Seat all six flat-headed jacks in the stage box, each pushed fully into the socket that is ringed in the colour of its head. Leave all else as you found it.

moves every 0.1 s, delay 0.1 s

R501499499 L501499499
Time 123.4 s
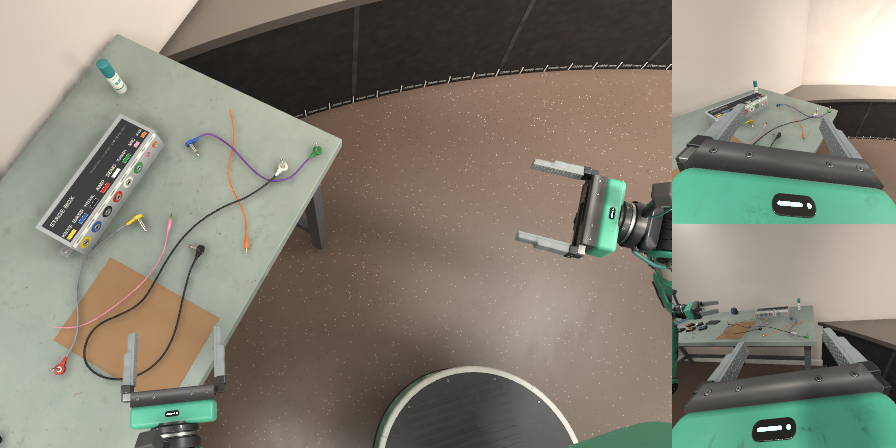C572 R573676317405508529529496596110e678748296 L442684268489507599598516510110e472761175

L501498500
L503497503501502499500
L505495508503504498500
L506492514506507496500e498499507
L508488519508509495500e495497508
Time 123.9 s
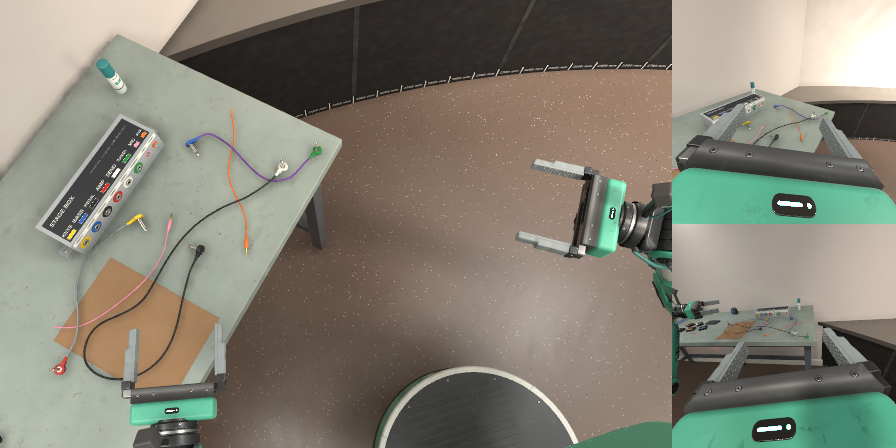C572 R573676317405508529529496596110e678748296 L443683270492505600599514508110e471761176

L510485523510511493500e494497512
L511483527512513490500e493497516
L510479531513514487500e492495519
L508477533514514485500e492493521
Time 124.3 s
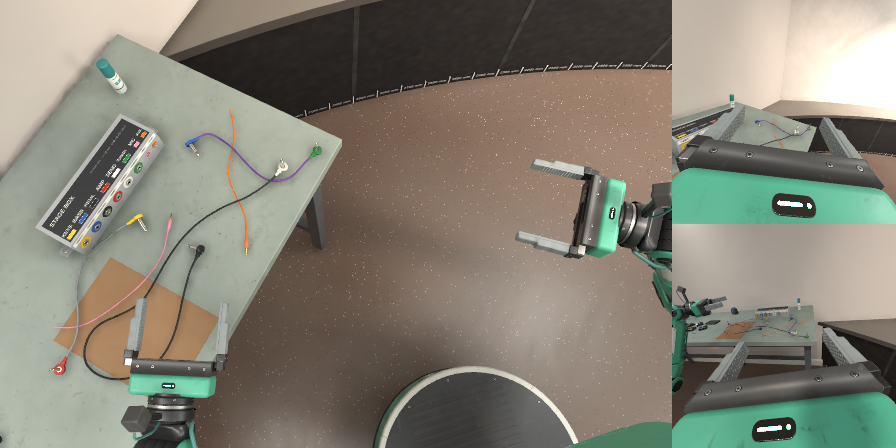C572 R573676317405508529529496596110e678748296 L446678280507491599600503493110e469759181

L505475535515514482500e491492522
L500476537515513478500e491491524
L493478541515512474500e490490526
L486481545513509471500e489487527
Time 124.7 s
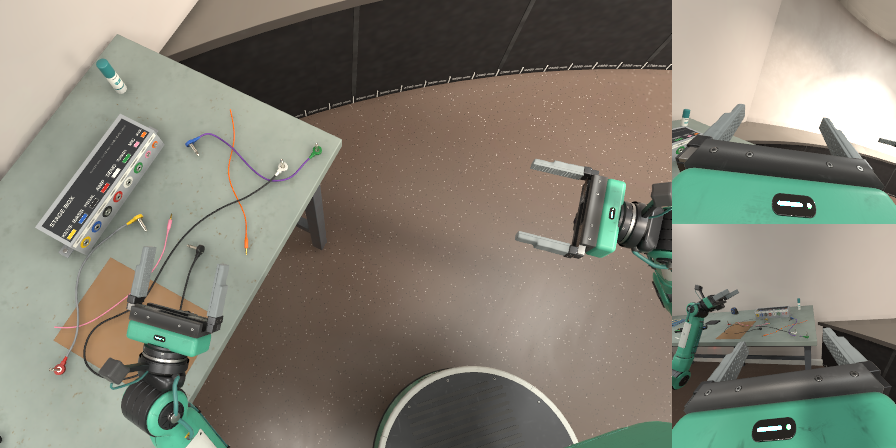C572 R573676317405508529529496596110e678748296 L448668295522467592594481471110e465756190

L477488549510506469500e489485527
L468497553506503466500e489483527
L460511558502500464500e489481527
L454524561498496463500e488479527
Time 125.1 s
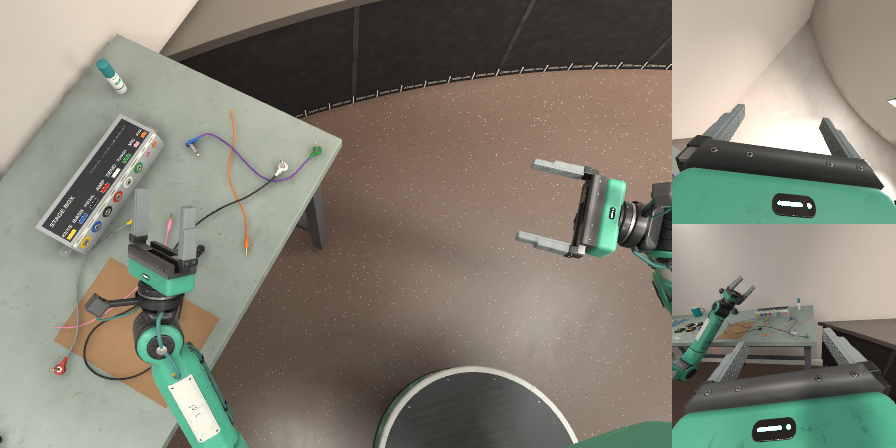C572 R573676317405508529529496596110e678748296 L438663316511446583574448457110e460749202

L451534562494491464500e489477528
L457536560491487467500e491475532
L470532556488485472500e493473536
L484528552485485477500e496471538
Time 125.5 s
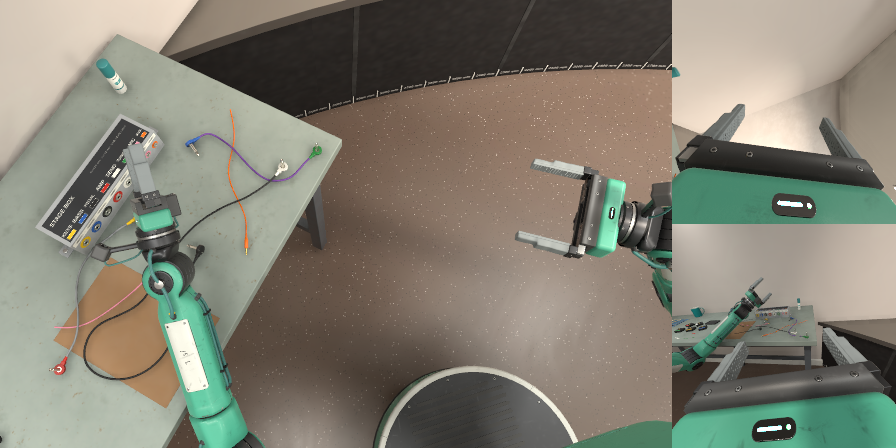C572 R573676317405508529529496596110e678748296 L418675342475454585542416466110e456740214

L495526548482485481500e498469539
L502526542478487484500e500467539
L508528536475488486500e501465537
L511529528472490487500e502462535
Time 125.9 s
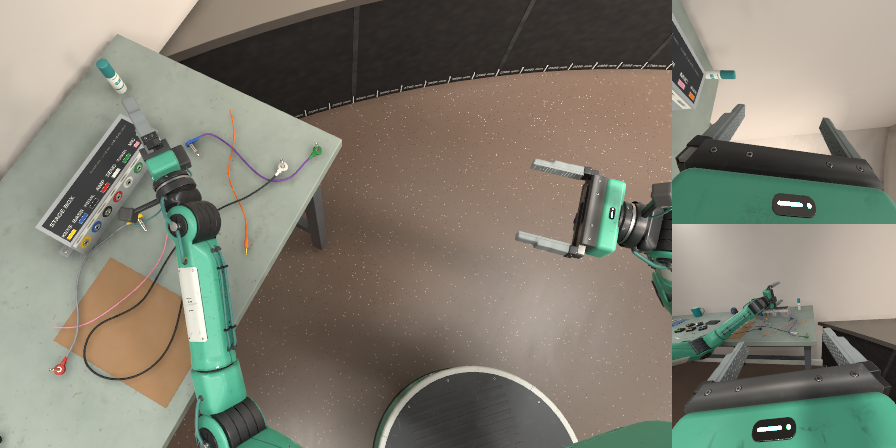C572 R573676317405508529529496596110e678748296 L413688363448486584519402496110e455728230

L510530517470490489500e503463531
L505532504469490489500e502462526
L498534491468489489500e501462521
L489533478469488489500e500465516
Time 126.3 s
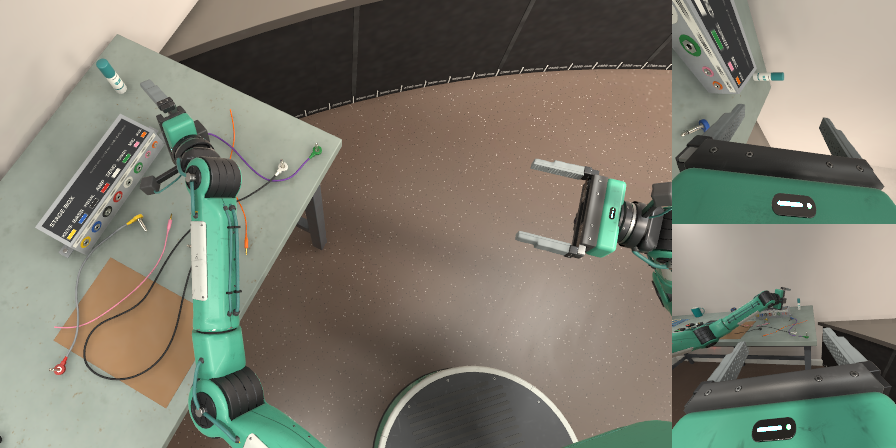C572 R573676317405508529529496596110e678748296 L416702371437530572500408538110e455713242

L485530467470487489500e500468512
L484525461472487489500e500470510
L487517458474487490500e501473508
L489511458477488490500e502477509
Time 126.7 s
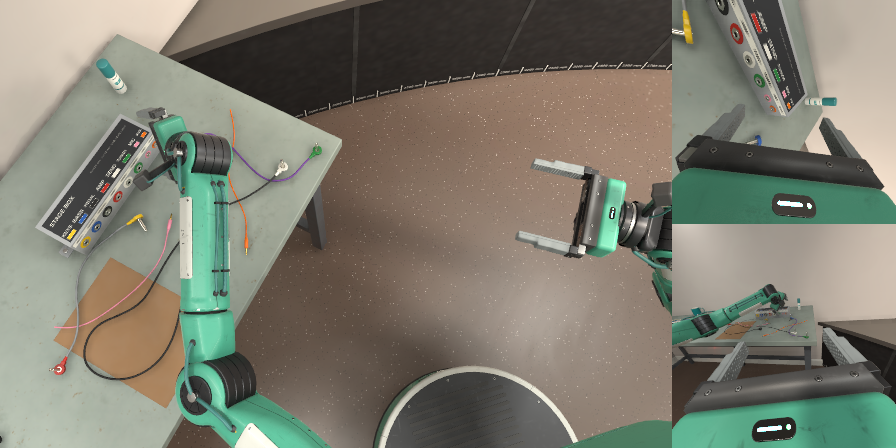C572 R573676317405508529529496596110e678748296 L410715359434565539477434571110e454699247

L492505461480489491500e502477506
L495500464483491492500e502481507
L497497468486492493500e502485505
L498497473488493493500e503485505
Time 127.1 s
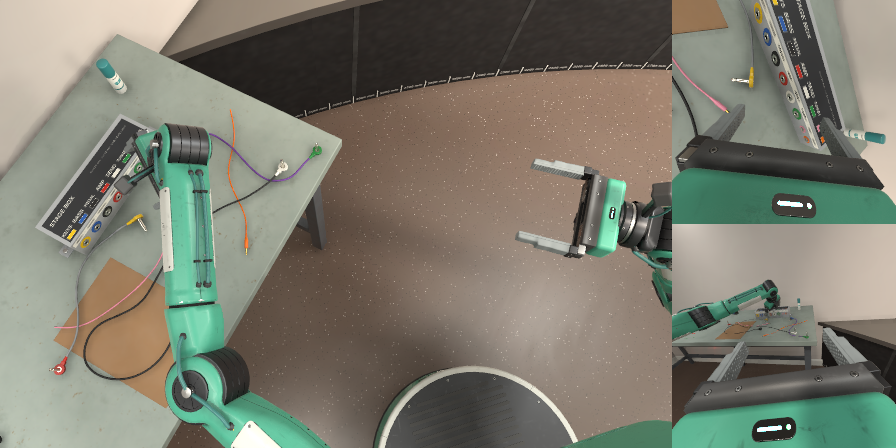C572 R573676317405508529529496596110e678748296 L406718341441581504456464582110e453689248

L499496479491495495500
L500496486494496497500
L501497492497498498500
L501498496
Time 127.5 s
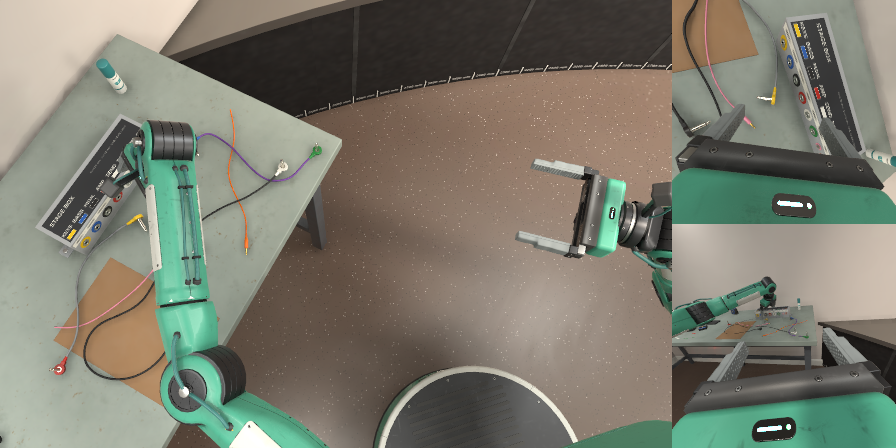C572 R573676317405508529529496596110e678748296 L405718333447584490448477582110e453686248

hold
hold
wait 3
L502498499
hold
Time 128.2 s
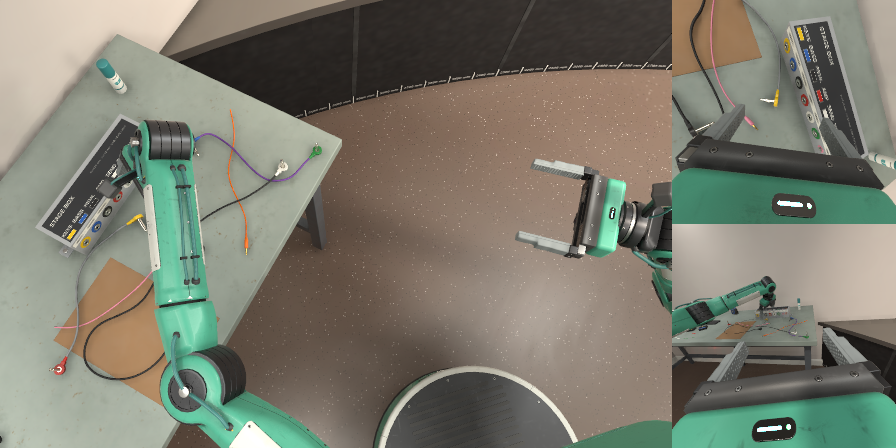C572 R573676317405508529529496596110e678748296 L405718333447584490448477582110e453686248

hold
hold
L500500498500500500460
L500502497500500500460
L499505497500499500460
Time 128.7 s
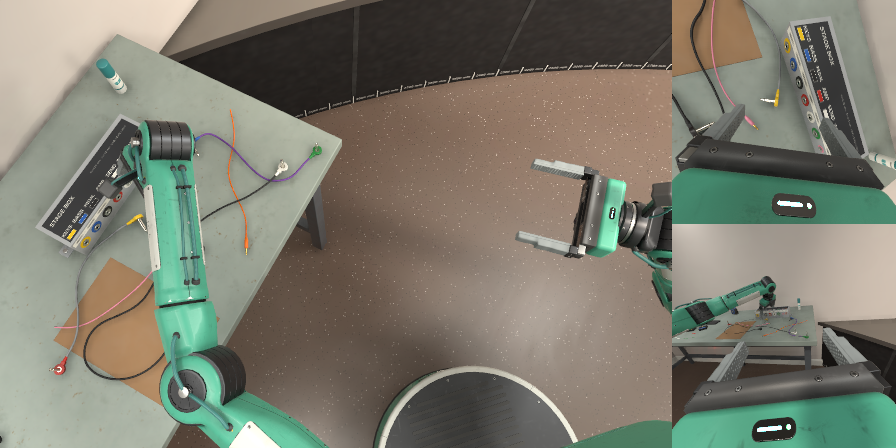C572 R573676317405508529529496596110e678748296 L405718333447584490448477582099e453686248

L498507497500499500460
L498509496500500500460
L497509495500500500468
L497510495
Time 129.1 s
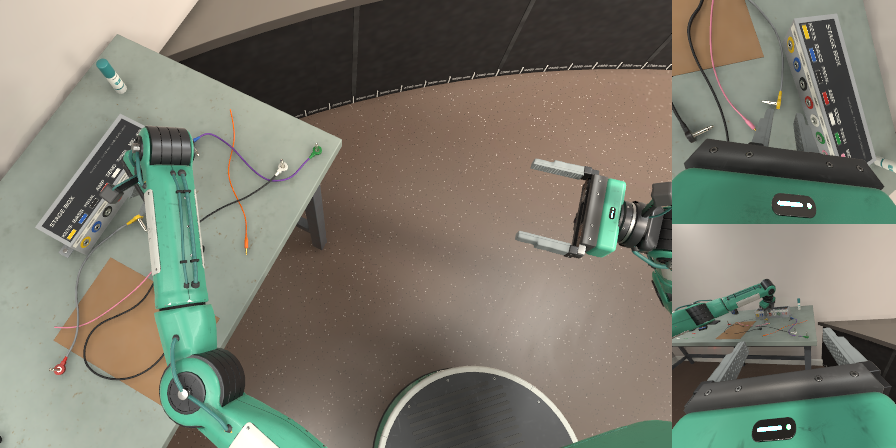C572 R573676317405508529529496596110e678748296 L404722331448584489447478582020e452688247

L497511496500499500500
L495514496
L493516495
L493516495
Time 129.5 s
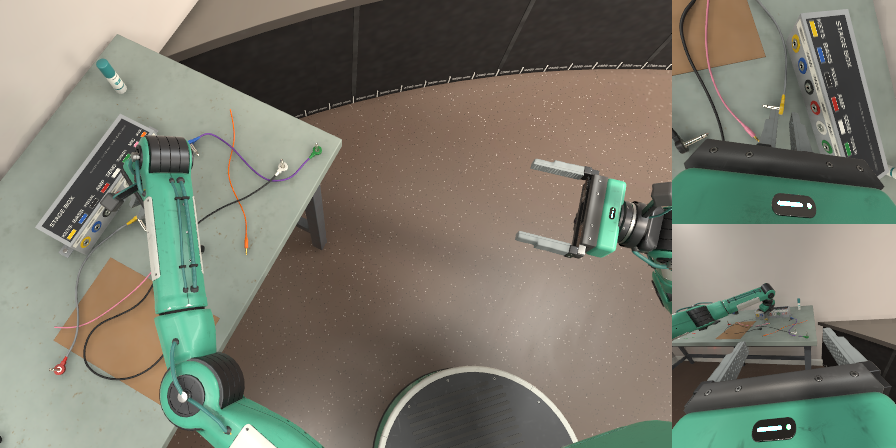C572 R573676317405508529529496596110e678748296 L402727330448585489446478581017e452690246

L495513497
L497508498
L499505499
hold
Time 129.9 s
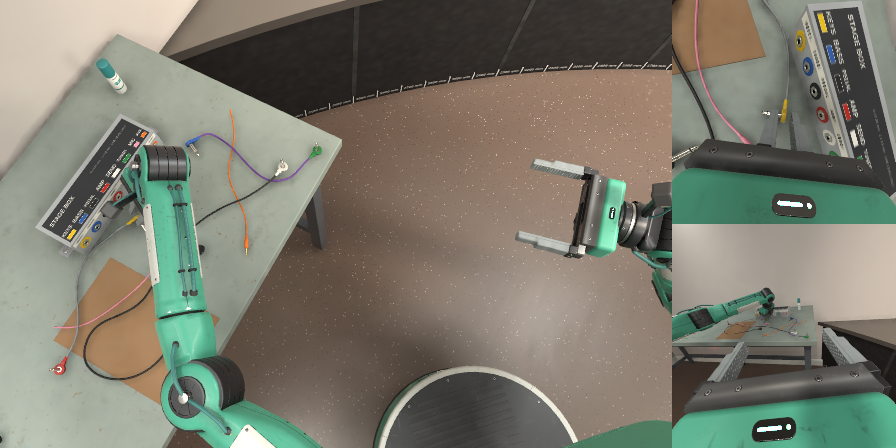C572 R573676317405508529529496596110e678748296 L400733329448585489446478581017e451693245

L501500499
L501499499500500500483
hold
hold
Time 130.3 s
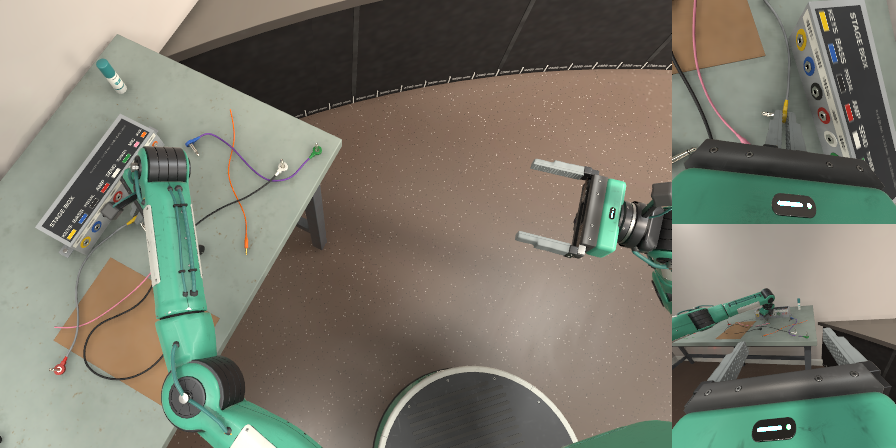C572 R573676317405508529529496596110e678748296 L399733329448585489446478581006e451693245

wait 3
L502494499501499500500
L502489499502497500500
L502481497505491500500e501490502
L502475496509485501500
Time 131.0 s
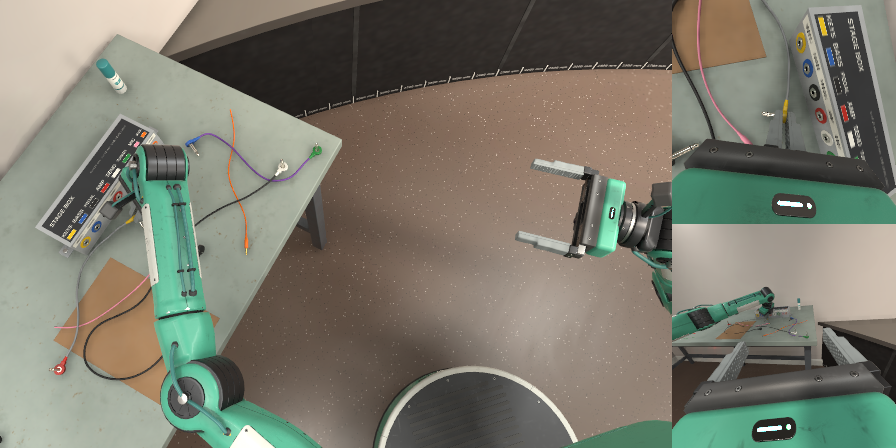C572 R573676317405508529529496596110e678748296 L400731329448585489443476579006e451693245

L503470495513479501500
L503470494515474500500
L502471494516472500500
L502474493516472501500
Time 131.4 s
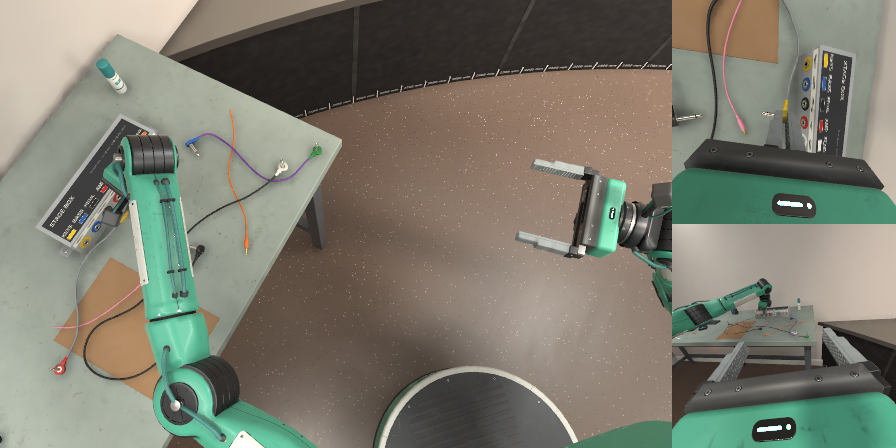C572 R573676317405508529529496596110e678748296 L400719327451587489422463551006e450688244

L502477492515472501500
L501479491515471500500
L500481491515471500500
L499483490514471501500
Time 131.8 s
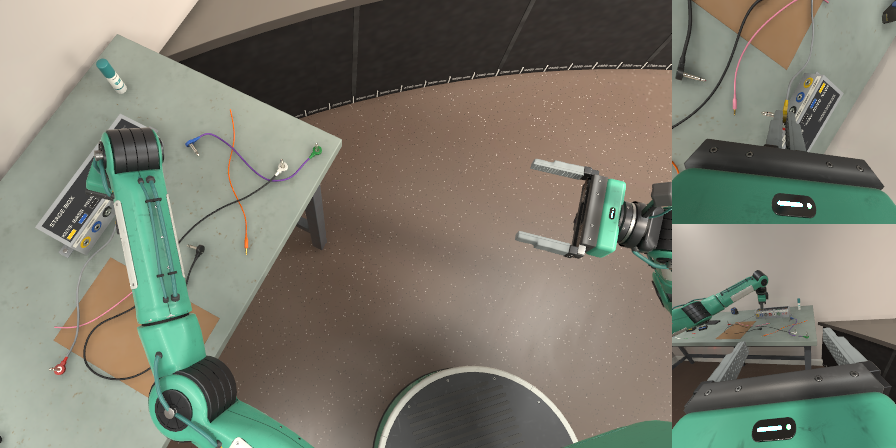C572 R573676317405508529529496596110e678748296 L401709324456589490411455499006e449686243

L499486490514471501500
L498488490514471500500e499498497
L497490489514471500500e498498498
L497492489513471500500e498498497
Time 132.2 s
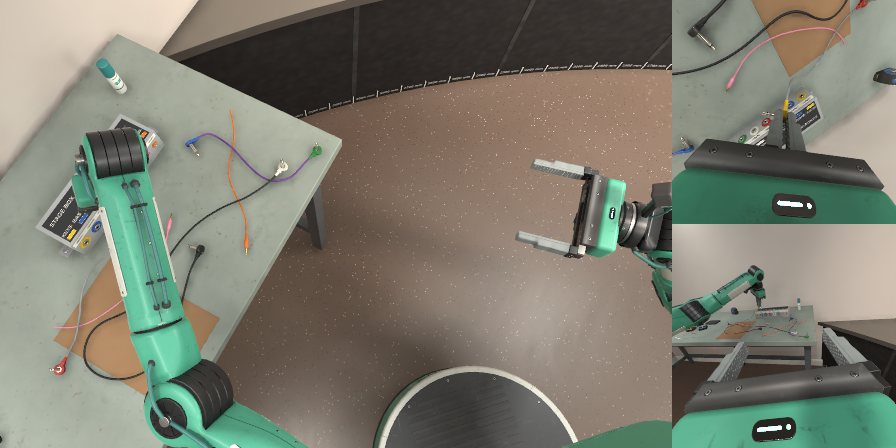C572 R573676317405508529529496596110e678748296 L400705320459591490419458459006e449685241

L498495489513470500500
L497497489513470500500
L496500490512470500500
L496502489512470500500
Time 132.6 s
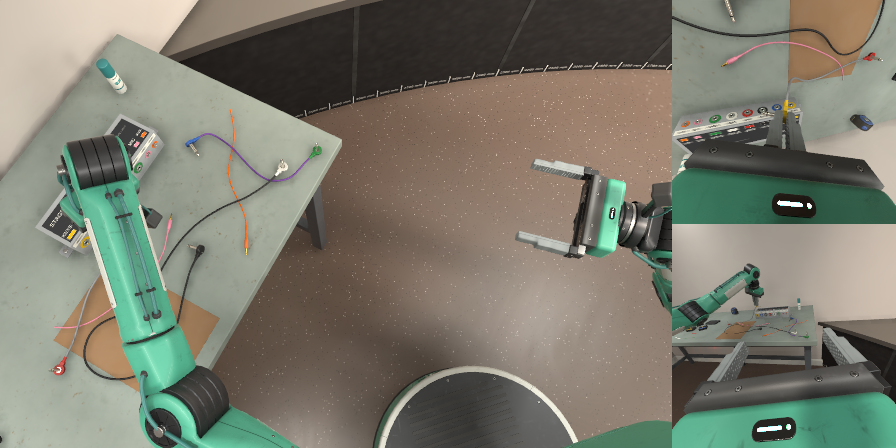C572 R573676317405508529529496596110e678748296 L398703316463592491445470422006e447686239

L496504490511470501500
L495506490511470501500
L496509491511470500500
L495510491511470500500
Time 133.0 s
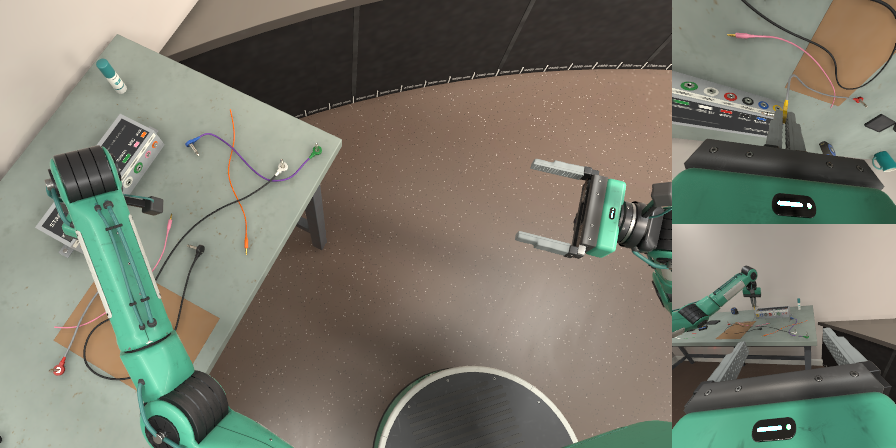C572 R573676317405508529529496596110e678748296 L395706312466594491485485402006e446689237

L495512492511469500500
L495515493511469500500
L495518494510469500500
L495519495509469500500e502510499
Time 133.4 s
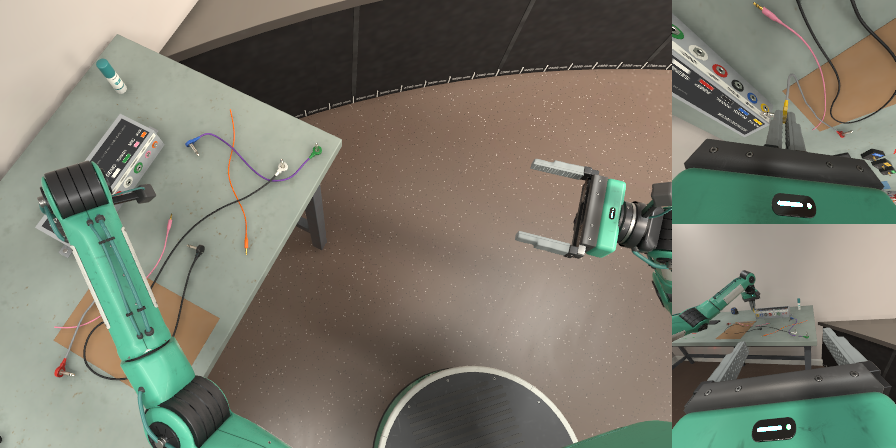C572 R573676317405508529529496596110e678748296 L393712309470595492530501405006e446694235

L496521496509469500500e501509500
L496522497509470500500
L496524498509470500500
L497524499508472500500
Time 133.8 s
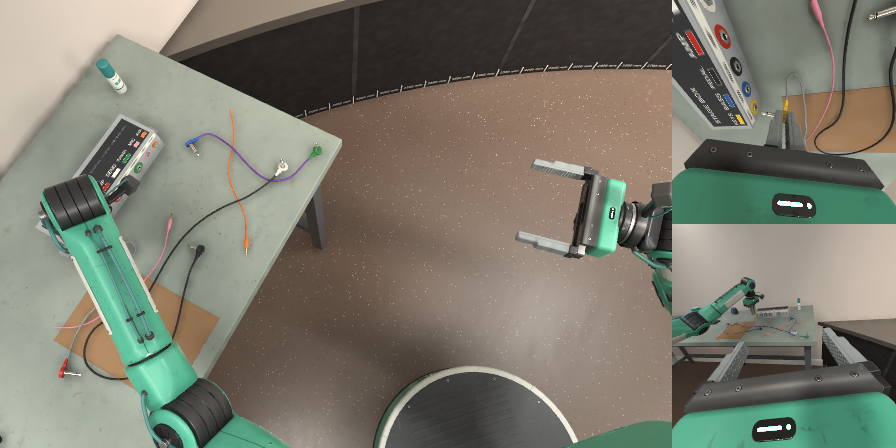C572 R573676317405508529529496596110e678748296 L390722308475596492568512428006e446699234

L498519500505479500500
L499511500503486500500
L500504499502493500500
hold
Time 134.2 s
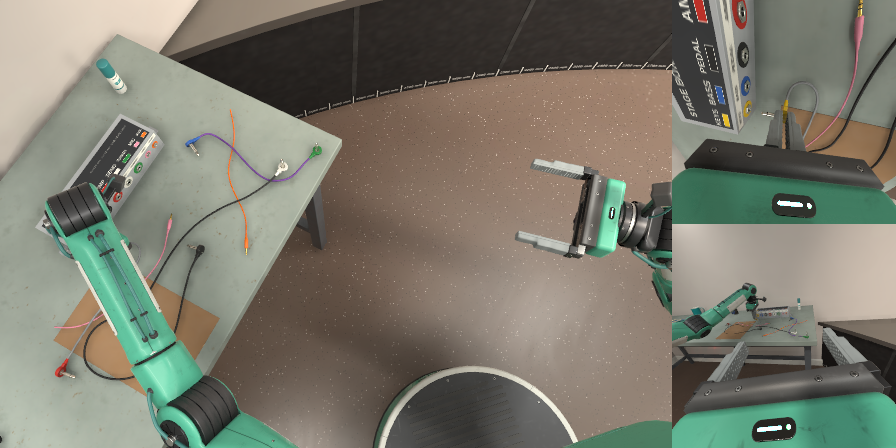C572 R573676317405508529529496596110e678748296 L389729308477597492586516451006e447703235

hold
hold
hold
hold
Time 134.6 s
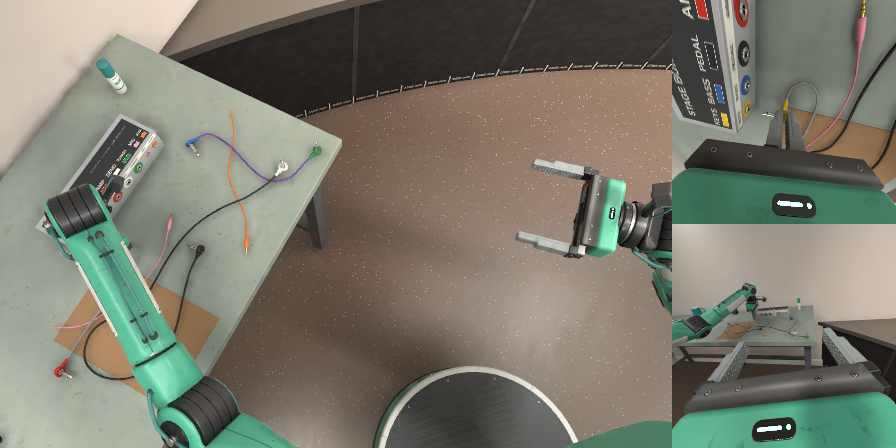C572 R573676317405508529529496596110e678748296 L389729308477597493586517452006e447703235

hold
hold
hold
hold
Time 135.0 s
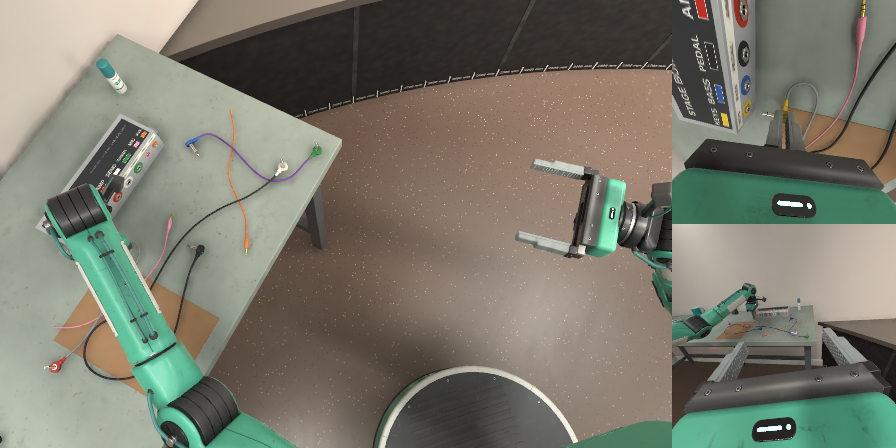C572 R573676317405508529529496596110e678748296 L389729308477597493586517451006e447703235

hold
L501498500500500500508
L500498501
L499498502500500501500
L498499503
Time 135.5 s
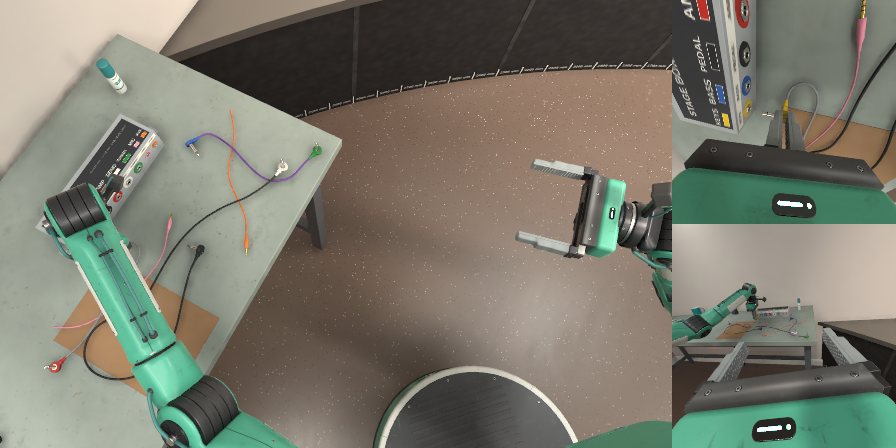C572 R573676317405508529529496596110e678748296 L389729308477597493586516451006e447703236

L497498503501500501500
L497498503
L497498503
L497499503500499501500
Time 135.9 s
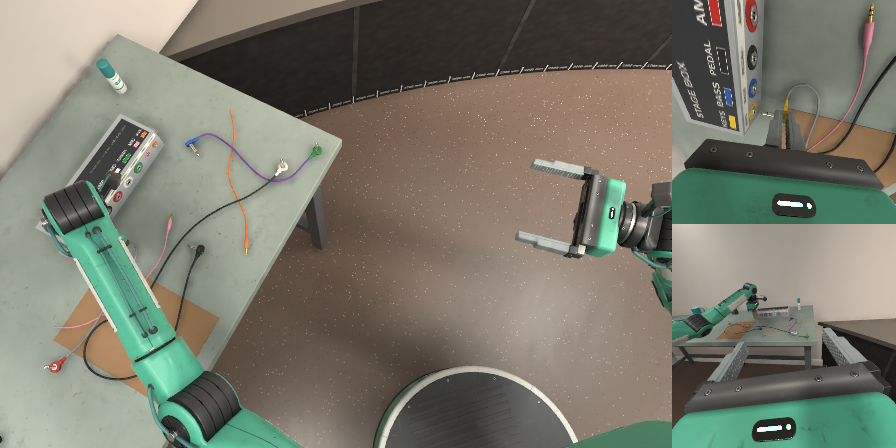C572 R573676317405508529529496596110e678748296 L387729310476597493586517452006e448701237

L497498502
L498498501
L499498500
L500497500
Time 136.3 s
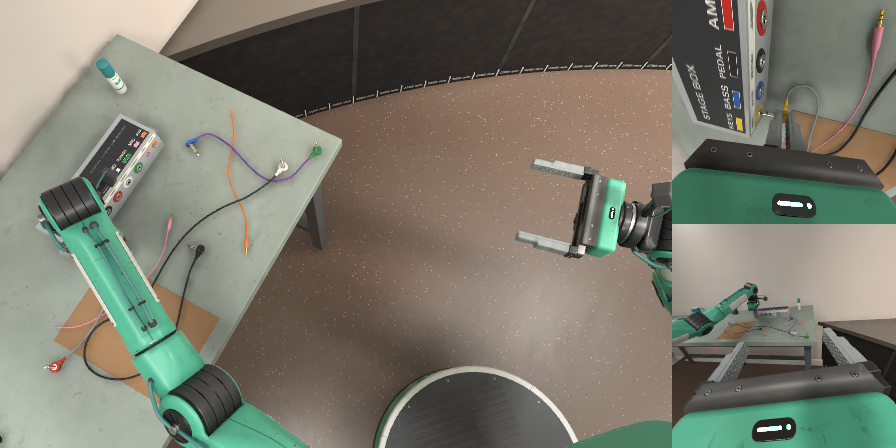C572 R573676317405508529529496596110e678748296 L385729311476597493586518452006e449699240

L500495500
L500494501
L499495501
L499496502
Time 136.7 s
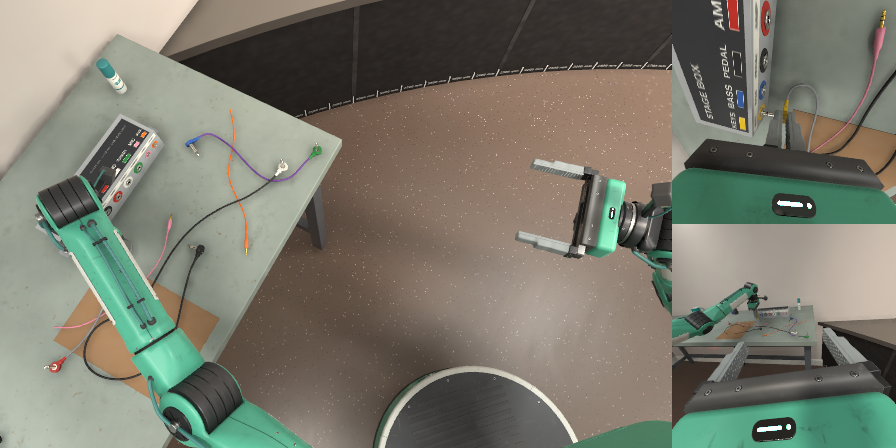C572 R573676317405508529529496596110e678748296 L385728311476597493586518452006e450698241

L498498502501501501508
L496498502501501501500
L497498502
L496499502
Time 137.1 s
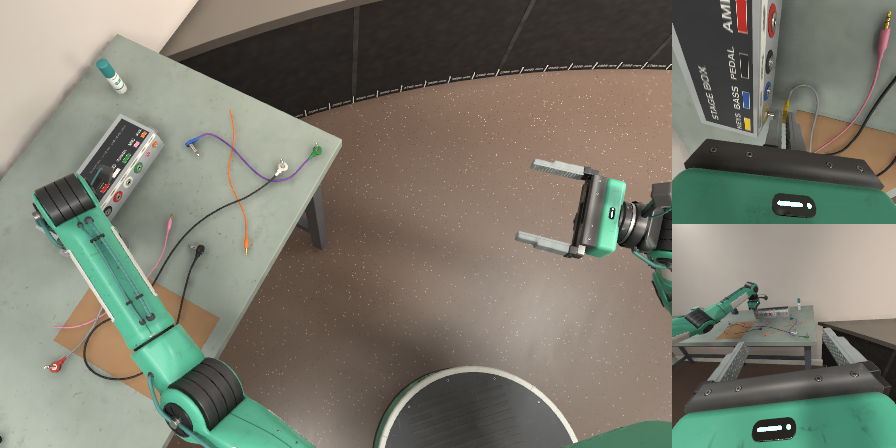C572 R573676317405508529529496596110e678748296 L383728312476597493586518452007e450696242

hold
hold
L500500500500500501510
L500500500500500501506
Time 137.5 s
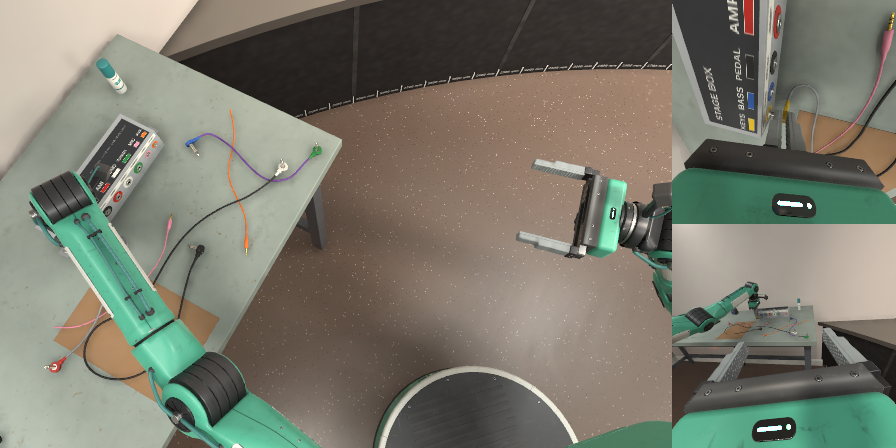C572 R573676317405508529529496596110e678748296 L383728313476597493586518452007e451694244

L502498499
L502497498501500500500
hold
hold
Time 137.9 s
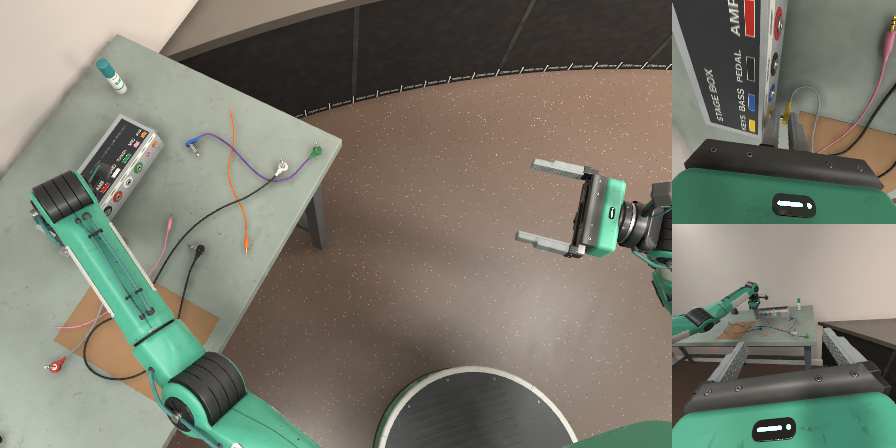C572 R573676317405508529529496596110e678748296 L382728313476597493586518452013e451694244

hold
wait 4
L502498498
hold
hold
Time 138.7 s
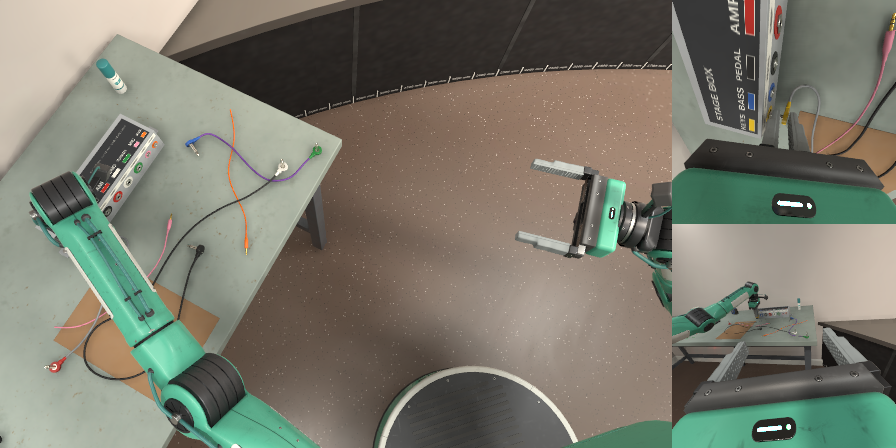C572 R573676317405508529529496596110e678748296 L382728313476597493586518452013e451695244

hold
L502496500
L503494500
L504492498501500502500
L505492496502501504487
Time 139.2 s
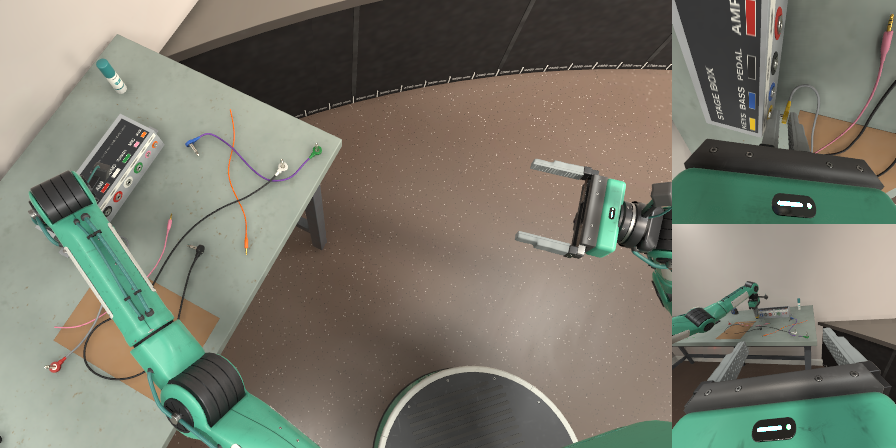C572 R573676317405508529529496596110e678748296 L383727313476597493586518452013e451694244

L509496493504502508500
L512501491505502510500
L509506492506502511500
L503509495506502510500e492519474
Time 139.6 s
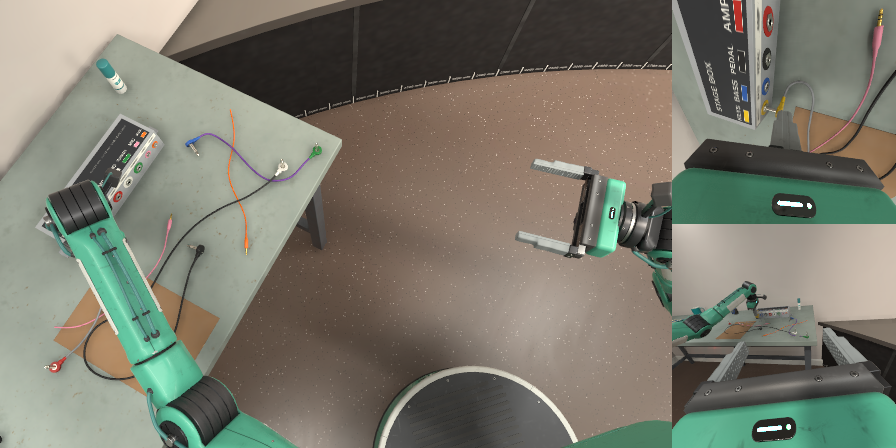C572 R573676317405508529529496596110e678748296 L386726311466594499582529451000e447704233

L500509497505501508500
L500506498503501505500
L501503499501501503500
hold
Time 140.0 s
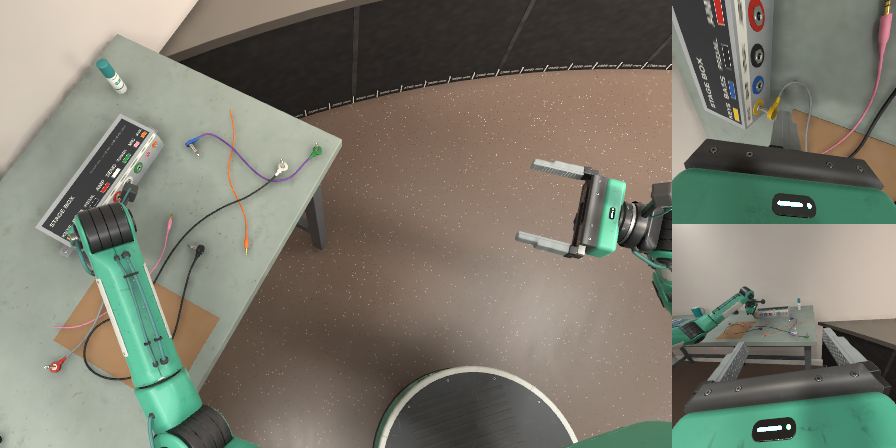C572 R573676317405508529529496596110e678748296 L387730309455589506577542452000e444710224

hold
hold
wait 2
L500498500
hold
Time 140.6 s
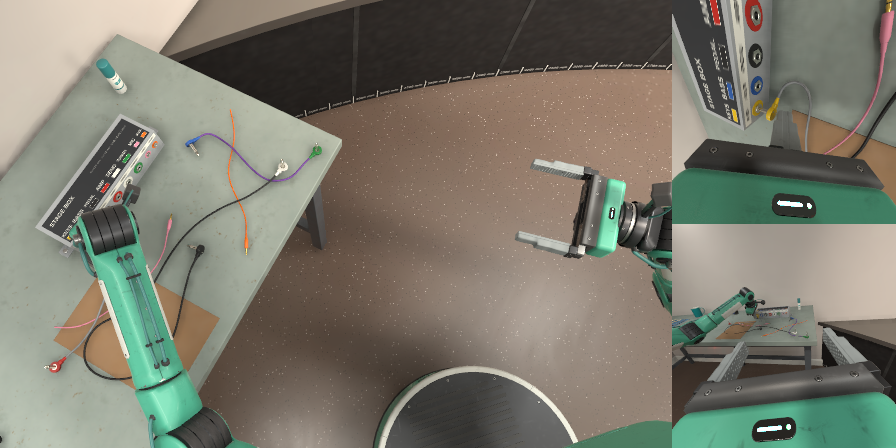C572 R573676317405508529529496596110e678748296 L387730309454589506576543452000e444711224

hold
hold
L500499500
L499499501
L498499501
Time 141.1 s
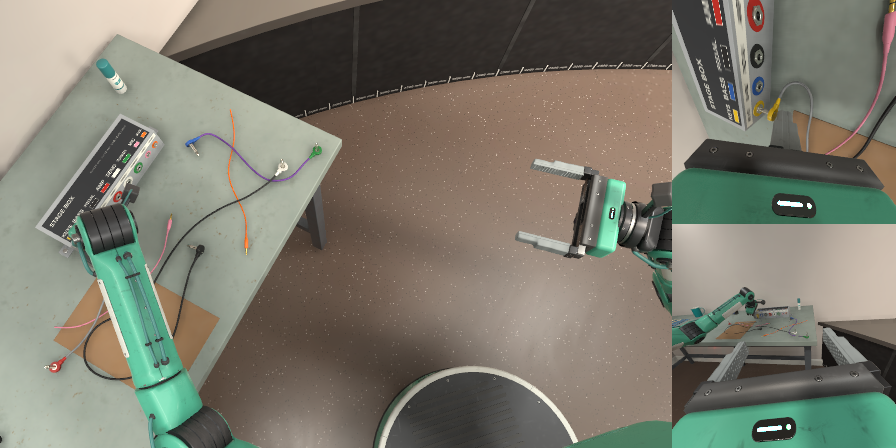C572 R573676317405508529529496596110e678748296 L386730310454589506576543452000e444711224

L497498502
L497498502
L496498502
L495499503
